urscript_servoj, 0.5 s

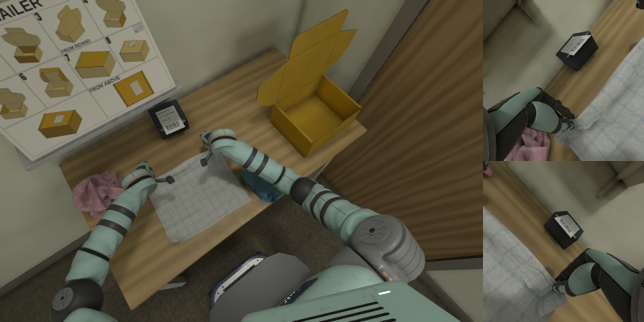R joints 41 17 -18 84 36 -93 58, 602 -163 68, 0 0 -100, 100 -6 0, 0, tips 12 31 106, 15 41 105, 4 41 106. L joints 73 31 -73 70 61 -64 76, 625 65 69, -1 0 -100, -99 15 1, 0, tips 12 -33 105, 20 -42 106, 2 -42 106. Torso joints 261. Base. Camera 196 24 897, 32 -28 -91, -60 -80 3
servoj([0.7107, 0.2902, -0.3091, 1.4605, 0.6289, -1.6186, 1.0191]) # right
rq_move(255) # right
set_thumb([0.012, 0.031, 0.106]) # right
set_index([0.015, 0.041, 0.105]) # right
set_middle([0.004, 0.041, 0.106]) # right
servoj([1.2680, 0.5331, -1.2771, 1.2264, 1.0654, -1.1255, 1.3221]) # left
rq_move(255) # left
set_thumb([0.012, -0.033, 0.105]) # left
set_index([0.020, -0.042, 0.106]) # left
set_middle([0.002, -0.042, 0.106]) # left
set_torso([0.261])
set_base([0.000, 0.000, 0.0000])

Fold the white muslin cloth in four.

servoj([0.7675, 0.2872, -0.3468, 1.2631, 0.5731, -1.4272, 0.9577]) # right
rq_move(254) # right
set_thumb([0.014, 0.049, 0.099]) # right
set_index([0.016, 0.030, 0.100]) # right
set_middle([0.004, 0.036, 0.104]) # right
servoj([1.2597, 0.4221, -1.2808, 0.9775, 1.0510, -0.9790, 1.1697]) # left
set_thumb([0.014, -0.050, 0.099]) # left
set_index([0.017, -0.033, 0.101]) # left
set_middle([0.004, -0.035, 0.102]) # left
set_base([0.000, 0.000, 0.0001])
